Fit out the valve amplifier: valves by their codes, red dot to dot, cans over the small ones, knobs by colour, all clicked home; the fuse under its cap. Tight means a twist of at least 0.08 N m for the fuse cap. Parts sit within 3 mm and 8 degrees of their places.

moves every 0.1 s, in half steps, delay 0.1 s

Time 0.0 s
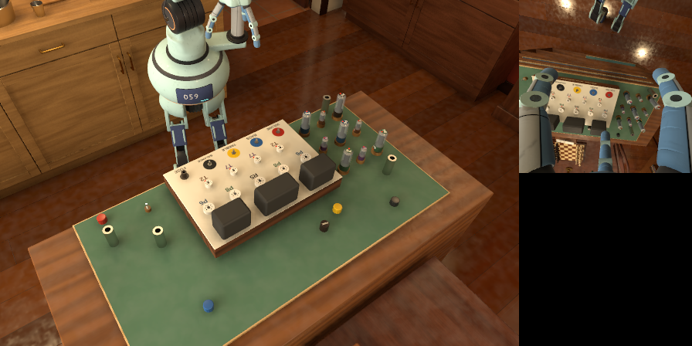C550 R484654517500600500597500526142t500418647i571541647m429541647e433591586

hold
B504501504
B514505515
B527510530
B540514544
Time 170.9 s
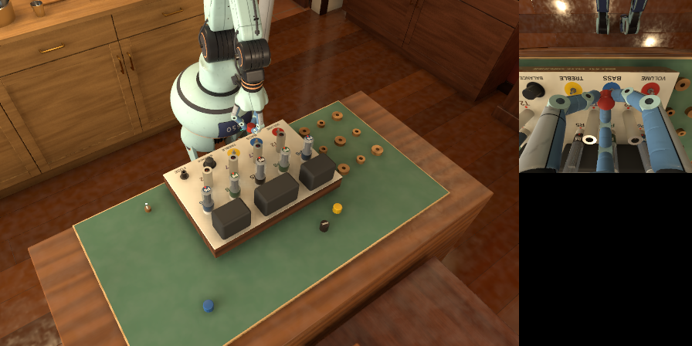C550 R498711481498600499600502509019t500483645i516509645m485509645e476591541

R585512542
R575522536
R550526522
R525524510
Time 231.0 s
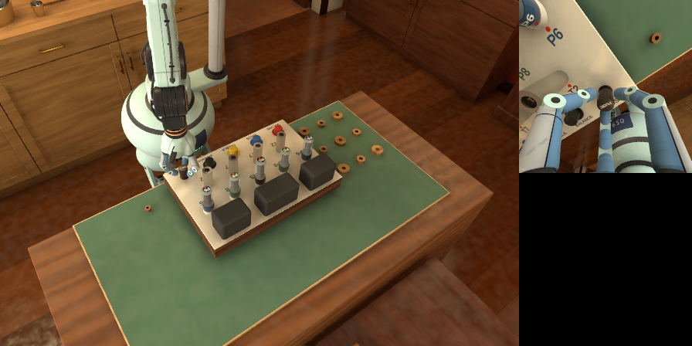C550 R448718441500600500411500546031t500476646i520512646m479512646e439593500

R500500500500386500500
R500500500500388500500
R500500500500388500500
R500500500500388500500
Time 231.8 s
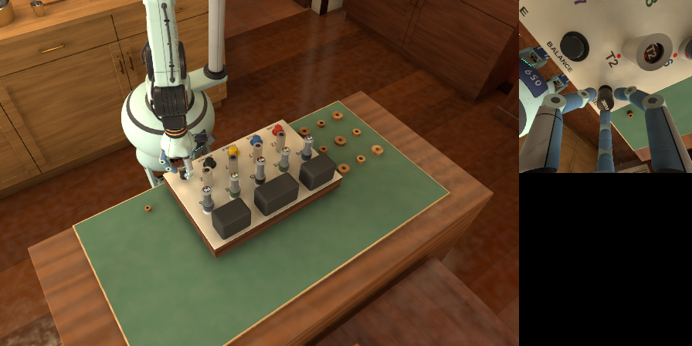C550 R448719441500600499467499406031t500476646i520512646m479512646e439593501

R500500500500386502500
R500500500500388502500
R500500500500388500500
R498500500500388500500
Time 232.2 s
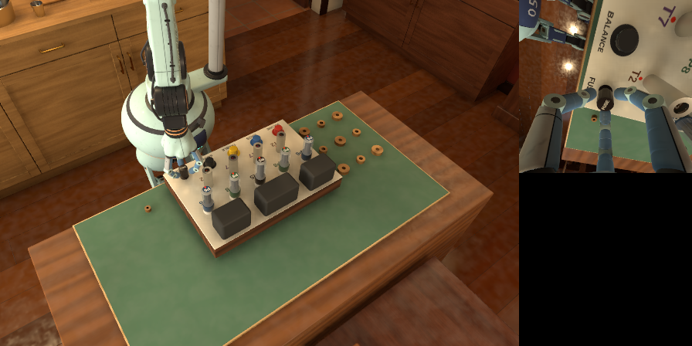C550 R448719441500600499550499413031t500476646i520512646m479512646e439593501

R498500500500388500500
R500500500500386502500
R500500500500388502500
R500500500500386500500
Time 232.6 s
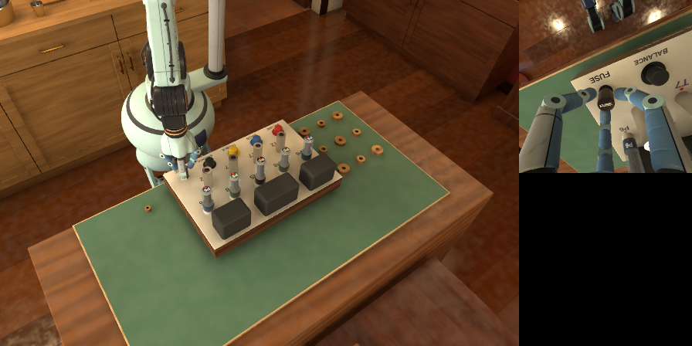C550 R448719441500600499598500480031t500476646i520512646m479512646e438593501

R500500500500386500500
R500500500500388502500
R500500498500388502500
R500500498500388500500
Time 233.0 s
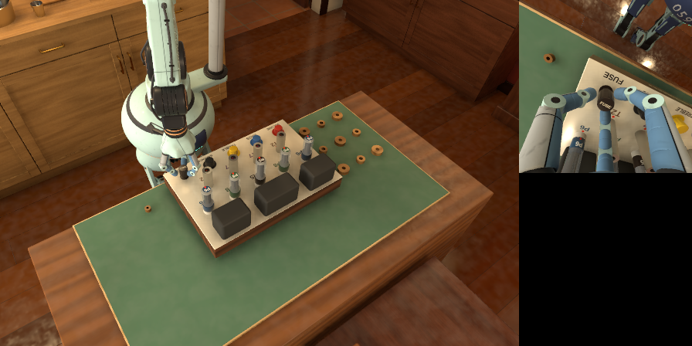C550 R448718441500600499579501561031t500476646i520512646m479512646e438593501

R500500500500388500500
R500500500500398500500
R502500500500436500500
hold
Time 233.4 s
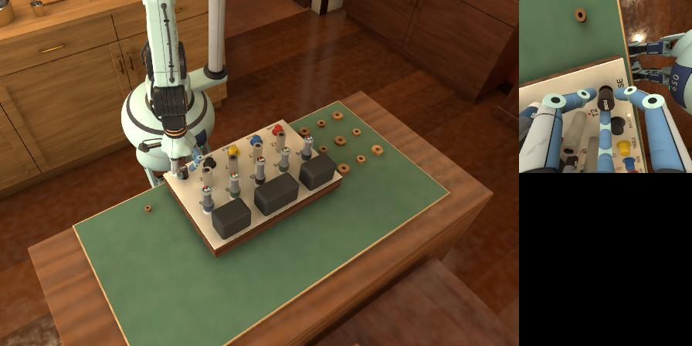C550 R448719441500600499513501599031t500476646i520512646m479512646e439593500

hold
R500500500500500500500
hold
Rt500504500i496498500m504498500
hold
Rt500504500m504498500
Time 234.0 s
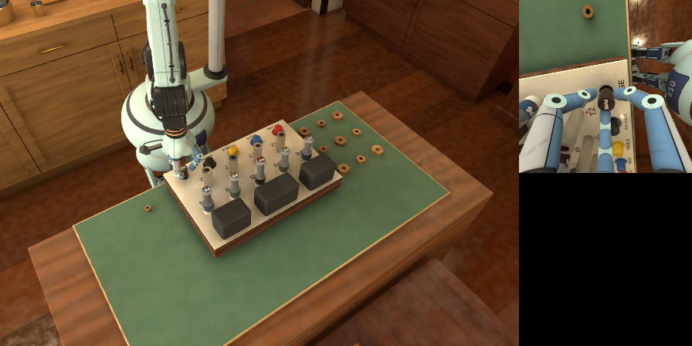C550 R448719441500600499509501600028t500478646i519511646m481511646e439593500

Rt500504500i496498500m504498500
Rt500504500i501500500m504498500
Rt500502499i496498498m504498498
Rt500506497i490494495m510495495
Rt500507496i487493494m511494494
Ri488493494
hold
R500500500500504500500
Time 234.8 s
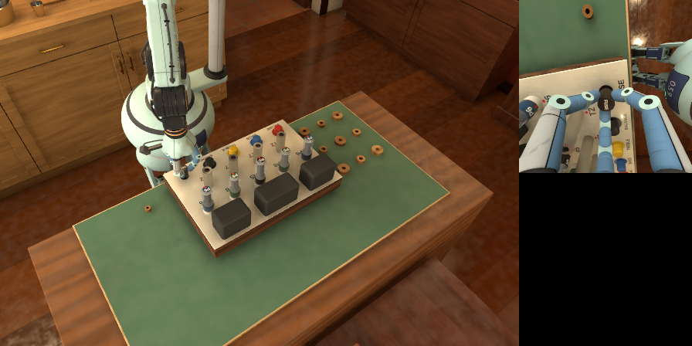C550 R448719441500600499509501600020t500483646i516509646m484509646e439593500

R498500500500528500500
R498500500500554500500m511495494
R500500500500582500500
R500500500500604500500t500507497i488494494m512494494
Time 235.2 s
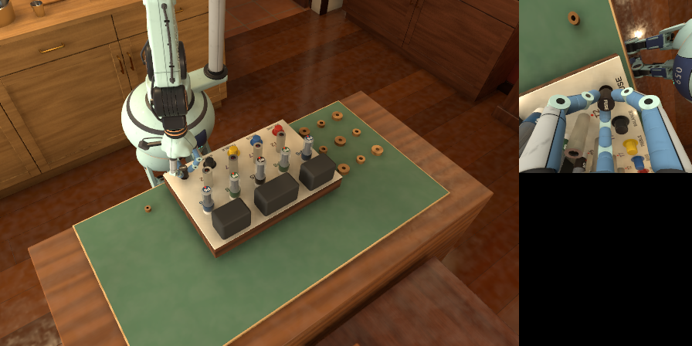C550 R448719441500600499538501593020t500483646i516509646m484509646e439593500

R498500500500610500500t500509496i486493493m513494493
R498500500500614500500t500510495i484492492m514493492
R500500500500610500500m515492492
R500500500500614500500
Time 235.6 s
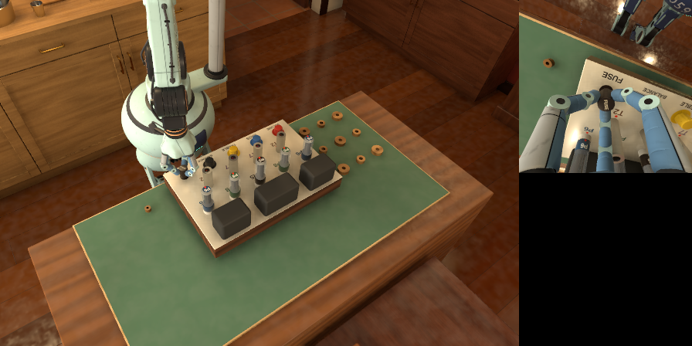C550 R448719441500600499594501535019t500483645i516509646m485509646e439593500

R500500502500614500500
R500500502500612498500
R500500500500612498500
R500500500500612500500
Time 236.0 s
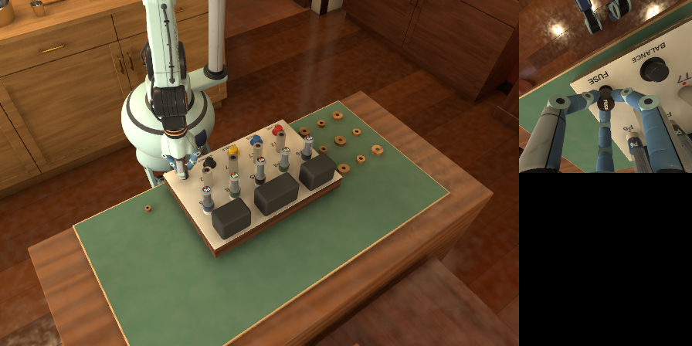C550 R448719441500600500588500452019t500483645i516509646m484508646e439593500

R500500500500612500500
R500500500500614500500
R500500500500614500500
R502500500500612500500
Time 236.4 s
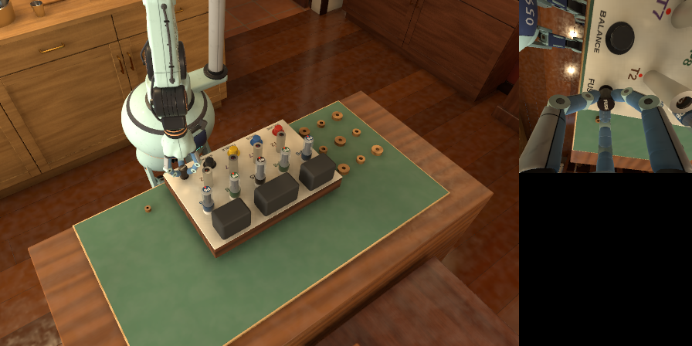C550 R448719441500600500521500402019t500483645i516509646m485508646e439593500

R502500500498612500500
R500500500498614500500
R500500500500614500500
R500500498500612498500
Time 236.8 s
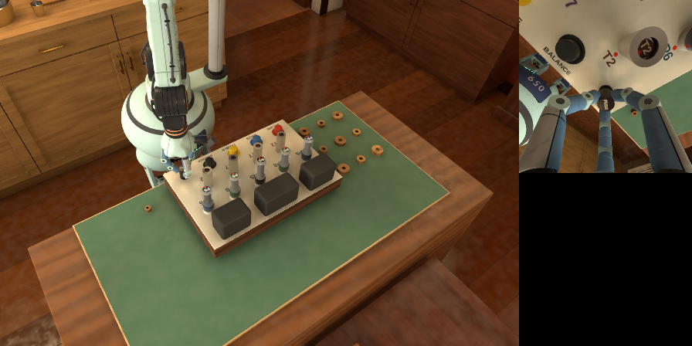C550 R448719441500600499441499420019t500483645i516508646m485508646e439593500

R500500498500612500500
R502500500500610500500m515494492
R502500498500612500500
R500500498500612500500
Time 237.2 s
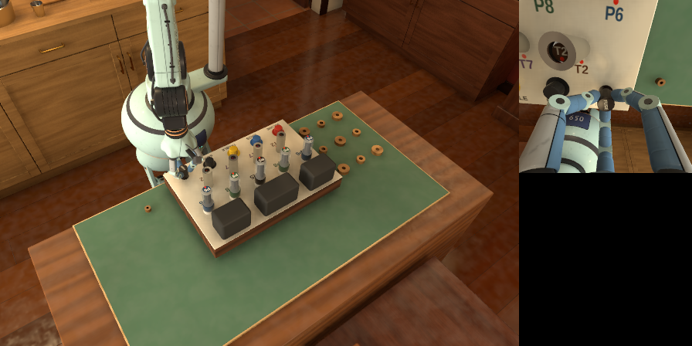C550 R448719441500600500400500492019t500483645i516509646m484508646e439593500

R500500498498612500500
R500500498498612500500
R500500498500612500500
R500500498500604500500
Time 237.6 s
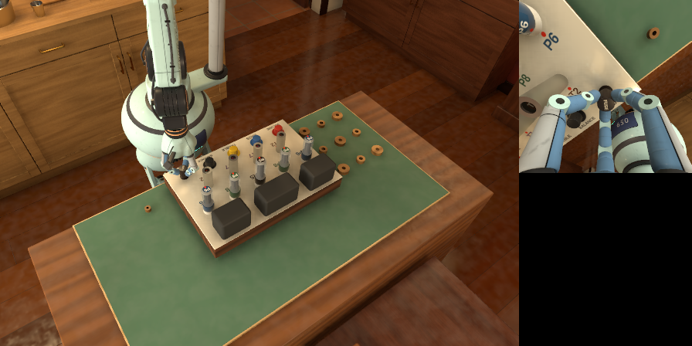C550 R448719441500600499428500570019t500483645i516509646m484508646e439593500

R498500498500566500500
hold
R500500500500504500500
hold
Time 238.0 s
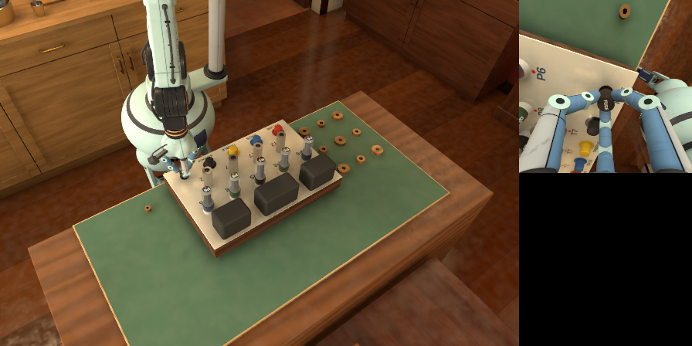C550 R448719441500600500461500592019t500483645i516509646m484508646e439593500

hold
Rt500508497i488494494m512495495
Rt500503499i496498498m504498498
Rt500499500i501500500m499501500
Rt500497500i503501500m497502500
Rt500497500i502501500
hold
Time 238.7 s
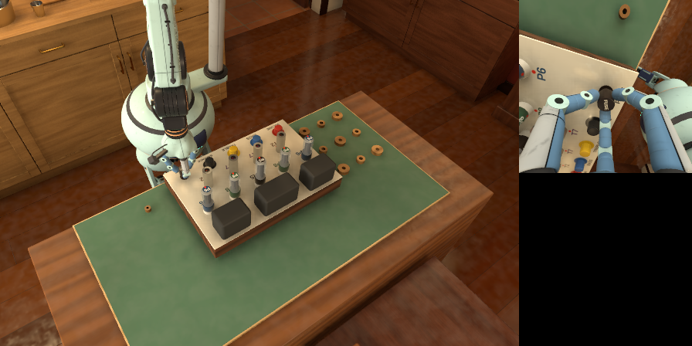C550 R448719441500600499461500592024t500480646i518510646m482510646e439593500

Ri502501500m499501500
Rt500498500i502502500m499501500
R500500500500494500500m498501500
R500500500500472500500t500498501
R500498500500446500500m499501501
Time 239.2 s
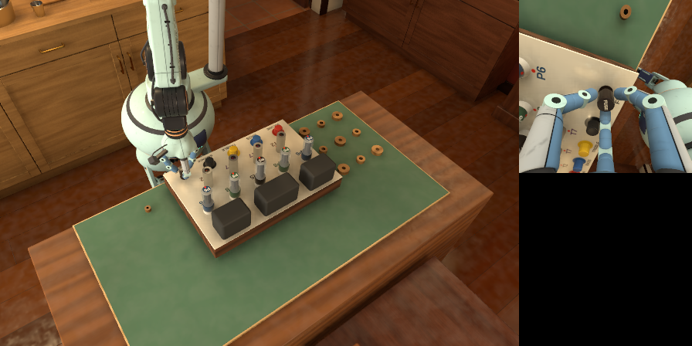C550 R448719441500600500457500590030t500478646i520512646m480511646e439593500

R500498500500418500500t500499501
R500500500500398500500
R500500500500390500500
R500500500500388500500
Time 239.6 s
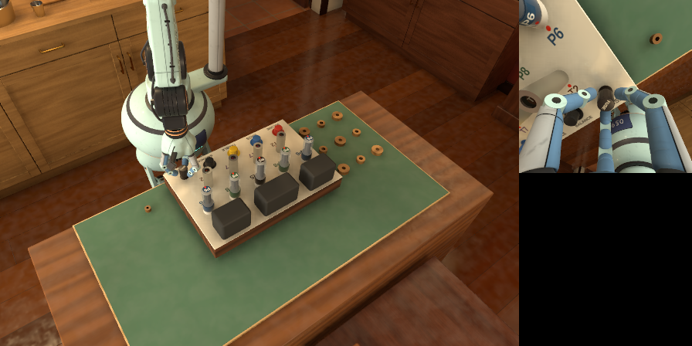C550 R448719441500600499411500546032t500476647i520512646m479512647e439593500

R500500500500386500500
R500500500500390500500
R500500500500386500500
R500500502500388500500
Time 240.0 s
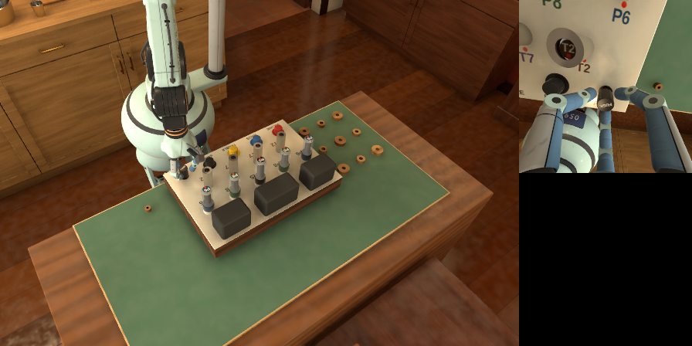C550 R448719441500600499407500463032t500476647i520512646m479512647e439593500

R500500502500388502500
R500500500500396502500
R500500500500436500500
hold
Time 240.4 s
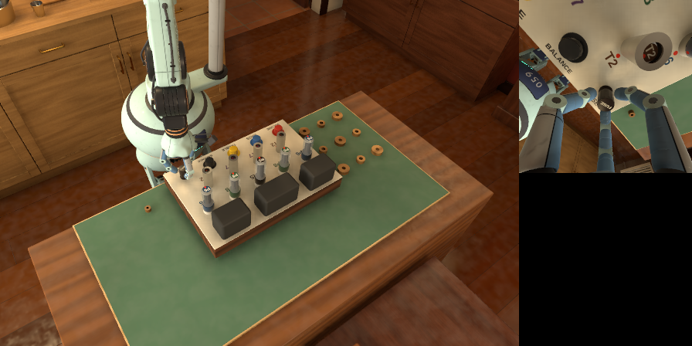C550 R448719441500600499460499408032t500476647i520512646m479512647e439593501

R500500500500496500500
hold
hold
Rt500505500i496498501m505497500
hold
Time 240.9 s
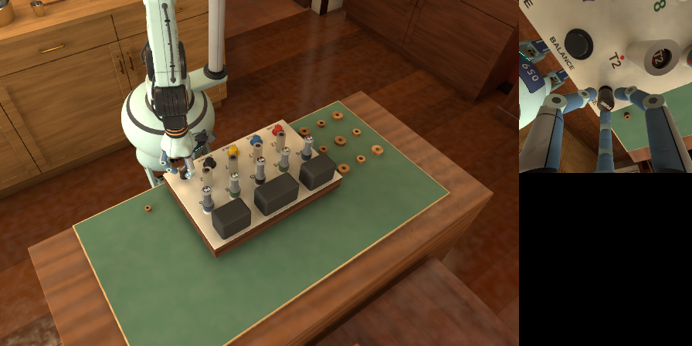C550 R448719441500600499464499407032t500476647i520512646m479512647e439593501

Rt500506500i496497500m505497500
Rt500503499i497498499m502499499
Rt500504498i495497497m506496497
Rt500507496i491495495m510494494
Rt500508496i489494494m513493493
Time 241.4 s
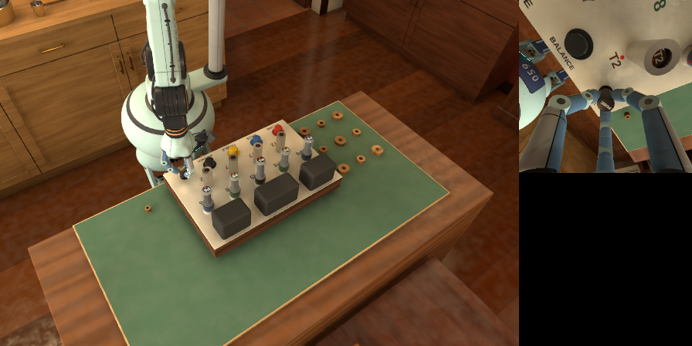C550 R448719441500600499464499407021t500482646i516509646m483509647e439593501

R500500500
R500500500500506500500
R500500500500528500500m512494495
R500498498500554500500
R500498498500582500500
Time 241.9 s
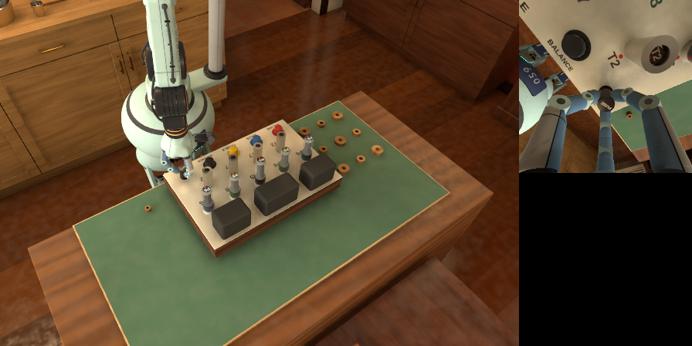C550 R448719441500600499456499410020t500483646i516509646m484509646e439593500

R500500500500602498500
R502500500500610498500t500509496i488494494m512493493
R502500498500610500500t500511495i486494493m514492492
R500500498500612500500t500512494i484493492m515491491
